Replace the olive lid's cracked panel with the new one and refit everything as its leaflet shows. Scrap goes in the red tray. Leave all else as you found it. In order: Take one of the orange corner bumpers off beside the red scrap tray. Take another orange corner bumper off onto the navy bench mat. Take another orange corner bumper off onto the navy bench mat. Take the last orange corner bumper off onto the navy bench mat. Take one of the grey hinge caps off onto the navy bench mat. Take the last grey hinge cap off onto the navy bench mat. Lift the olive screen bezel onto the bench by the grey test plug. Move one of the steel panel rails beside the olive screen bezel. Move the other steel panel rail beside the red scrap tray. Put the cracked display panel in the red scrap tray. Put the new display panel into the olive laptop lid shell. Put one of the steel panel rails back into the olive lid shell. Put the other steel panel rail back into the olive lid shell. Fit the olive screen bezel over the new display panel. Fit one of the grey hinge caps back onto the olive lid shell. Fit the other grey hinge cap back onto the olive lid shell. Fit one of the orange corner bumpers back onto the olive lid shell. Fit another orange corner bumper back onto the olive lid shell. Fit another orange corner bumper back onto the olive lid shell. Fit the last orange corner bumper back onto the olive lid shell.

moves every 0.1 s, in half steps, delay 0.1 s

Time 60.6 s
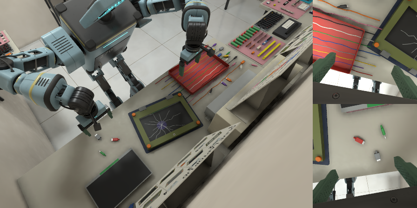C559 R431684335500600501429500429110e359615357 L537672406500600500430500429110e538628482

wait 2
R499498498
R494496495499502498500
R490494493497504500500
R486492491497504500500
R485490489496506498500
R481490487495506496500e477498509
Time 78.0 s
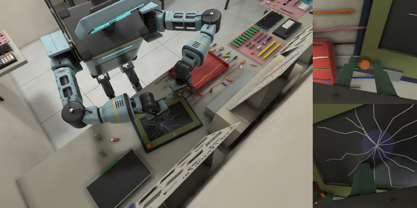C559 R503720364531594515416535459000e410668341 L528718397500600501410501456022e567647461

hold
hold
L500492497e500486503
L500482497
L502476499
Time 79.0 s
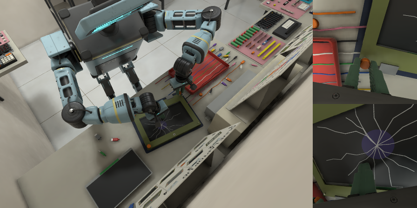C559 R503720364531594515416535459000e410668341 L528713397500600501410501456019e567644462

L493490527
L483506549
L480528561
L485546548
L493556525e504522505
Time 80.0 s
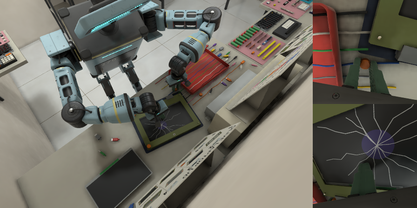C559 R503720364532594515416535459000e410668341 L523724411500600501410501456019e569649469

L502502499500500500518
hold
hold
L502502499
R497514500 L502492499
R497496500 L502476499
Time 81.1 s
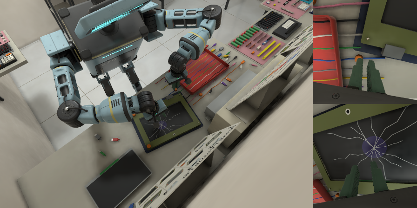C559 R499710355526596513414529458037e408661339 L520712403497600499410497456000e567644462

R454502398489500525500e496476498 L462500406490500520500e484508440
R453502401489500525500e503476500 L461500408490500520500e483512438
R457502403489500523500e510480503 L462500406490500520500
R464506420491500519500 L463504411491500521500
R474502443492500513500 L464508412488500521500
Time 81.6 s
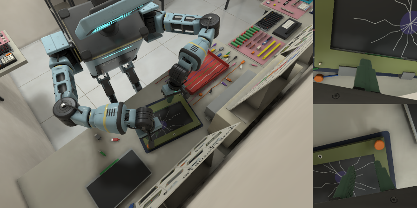C559 R486711326503600503410504456037e408656339 L509712375476597490413474457000e561648446

R484502467494500509500 L471522429489500515500
R493500487 L483540456
L493544480
L498534494500500500500e496512491
L500524500e498506497
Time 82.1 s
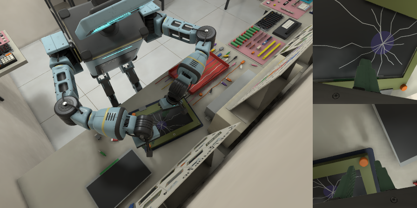C559 R484711322499600501410500456037e409656339 L505720364470594486415467459000e558655438

L500520500e499508498
R500502497 L501524502
hold
hold
hold
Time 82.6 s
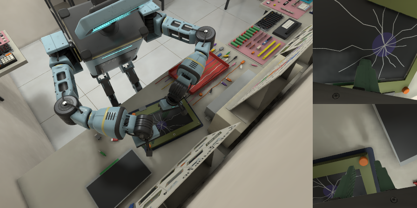C559 R484711322499600500410500456037e409656340 L505720364470594485415466459000e558655438

hold
hold
R503502498
hold
R502504496
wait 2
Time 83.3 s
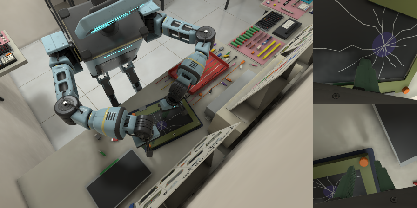C559 R484711322499600500410500456037e409656340 L505720364470594485415466459000e558655438

hold
R504520502
R505538504500498500500
R503538500
R502526499
R502514499
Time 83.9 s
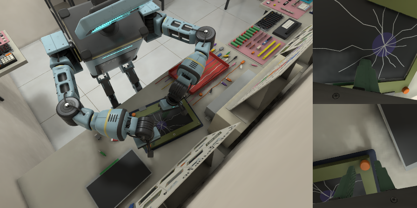C559 R485717323499600500410500455037e410660340 L505720364470594485415466459000e558655438

hold
R500502497
R500502497500500500463
hold
hold
hold
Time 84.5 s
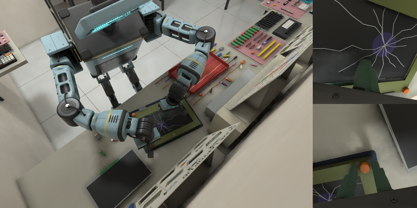C559 R485718323500600500410500455019e410660340 L505720364470594485415466459000e558655438

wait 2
R502500499
R502492499
R502480499
R502476499
R500480497
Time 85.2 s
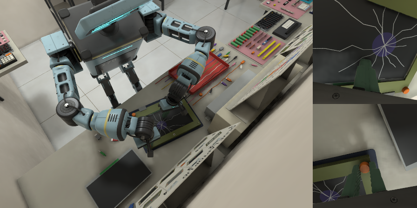C559 R485715323500600500411500455019e409658340 L505720364470594485415466459000e558655438

R500488497
hold
hold
R506496488
R511492475
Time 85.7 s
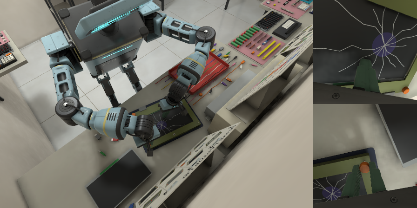C559 R485712322500600500410500455019e410657340 L505720364470594485415466459000e558655438

R520508459
R524530448
R520548459
R511554477e519520513
R505544489
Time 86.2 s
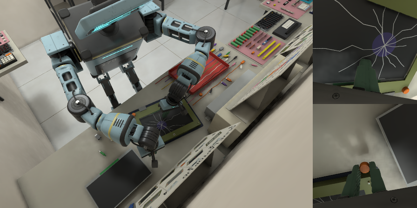C559 R489720312499600501410500455019e420661345 L505720364470594485415466459000e558655438

R502528496
R502516499
hold
hold
R502502499500500500518
hold
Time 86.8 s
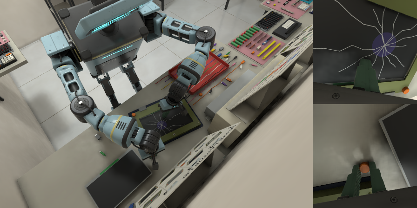C559 R490724312500600500410500455019e420663345 L505720364470594485415466459000e558655438

hold
hold
R500498497
R500484497
R500468503 L501524502
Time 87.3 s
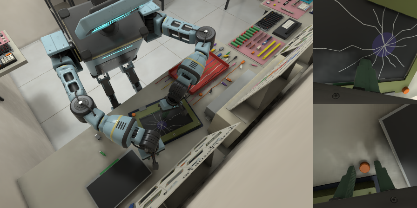C559 R489722312500600500410500455037e420662345 L505720364470594485415466459000e558655438

R491450521
R480442541
R470462564e439474473
R461488582e430486474
R455502592e438496478
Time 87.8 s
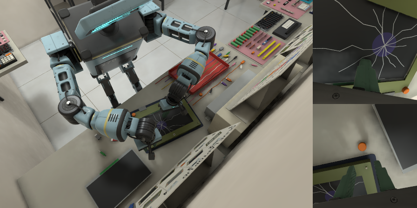C559 R484712324500600499411500455037e406656339 L505720364470594485415466459000e558655438

R454502594e447498484
R454504597e452498488
R454504597e461502491
R453504595e468502493
R453504595e478498496
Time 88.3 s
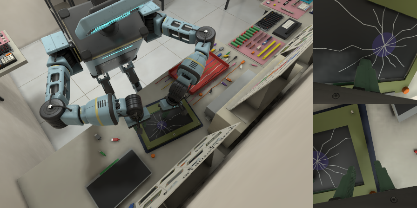C559 R469712353500600499411500455037e394656335 L505720364470594485415466459000e558655438

R462510581e486502498
R473520561e494508499
R484524536
R495522511
R500522500
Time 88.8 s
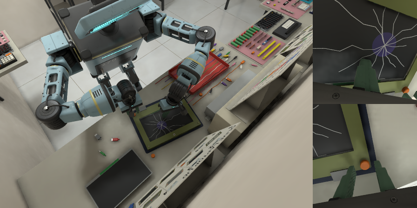C559 R463715367500600499410500455037e392657335 L505720364470594485415466459000e558655438

R500518497
R502512499
hold
hold
R502500496500500500463
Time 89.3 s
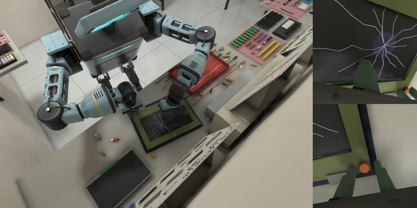C559 R463718367500600500410500455037e392659335 L505720364470594485415466459000e558655438

hold
hold
hold
hold
R500494497
R500484497
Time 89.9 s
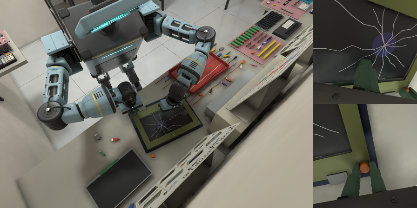C559 R463718367500600500410500455019e392659335 L505720364470594485415466459000e558655438

R502476499
R502478499
R502486499
hold
hold
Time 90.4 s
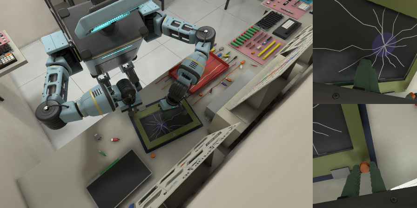C559 R463713367500600500410500455019e392656335 L505720364470594485415466459000e558655438

R500502497
hold
R495496506
R487490519
R476502539
R467522553e497506500
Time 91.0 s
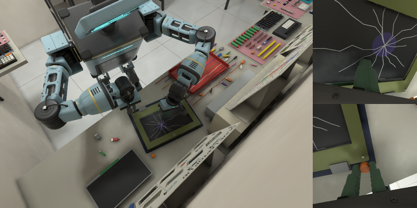C559 R459712372500600499410500455019e391656335 L505720364470594485415466459000e558655438

R473542544e499518498
R483554524e500528500
R494548509 L501524502
R500534500
R502518499
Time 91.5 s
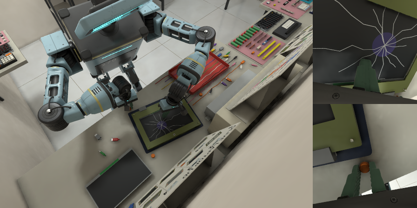C559 R455723379500600500410500455019e392662335 L505720364470594485415466459000e558655438

R500506497
hold
hold
R502502499500500500518
hold
hold
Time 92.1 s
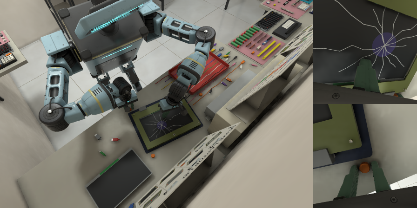C559 R455724379500600499410500455037e392662335 L505720364470594485415466459000e558655438

R500500497
hold
R500486497
R503470498500500500522
R516454498
R536444499
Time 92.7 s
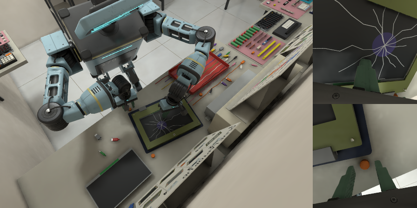C559 R456718379500600499410500455053e392659335 L505720364470594485415466459000e558655438

R559460497
R579486497e565490515
R569512497e558502515
R545532497e534514510
R520534498502500499500e516518506
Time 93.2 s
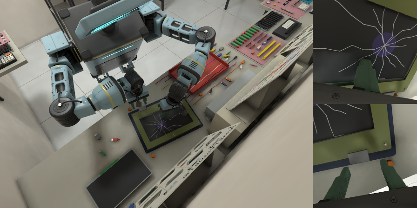C559 R472715379500600499410499455059e406657338 L505720364470594485415466459000e558655438

R508528497
R500522497
R500516497
R502512499
hold
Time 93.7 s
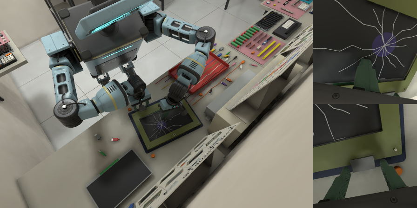C559 R473721379500600500410500455059e407660339 L505720364470594485415466459000e558655438

hold
R500500497500500500460
R500500497500500500460
R500502497500500500460
R500502497501500502490
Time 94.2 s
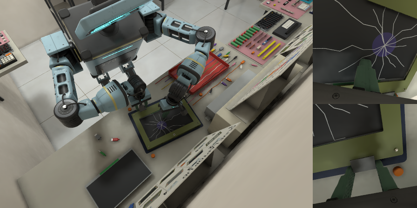C559 R473721379500600500410500455041e407660339 L505720364470594485415466459000e558655438

R500502497501500502490
R500492497500500500490
R500482497
R502474499
R502474499
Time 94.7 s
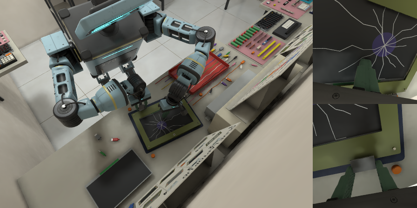C559 R473717379500600500410500456041e406659339 L505720364470594485415466459000e558655438

R502484499
hold
R500500497
hold
R502500499
R499496506
